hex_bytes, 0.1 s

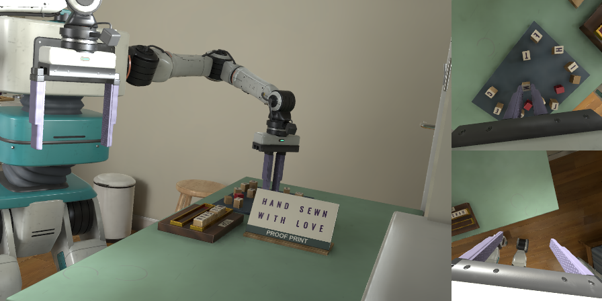R -261 191 1004, 0 100 0, -73 0 -68, 128. L 171 377 1546, 0 100 0, -89 0 -45, 21. Base. Camera 418, 2 17 98, 99 -11 0

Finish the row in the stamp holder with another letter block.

80080080080080080000080A8117668017FF80DFFF800800800
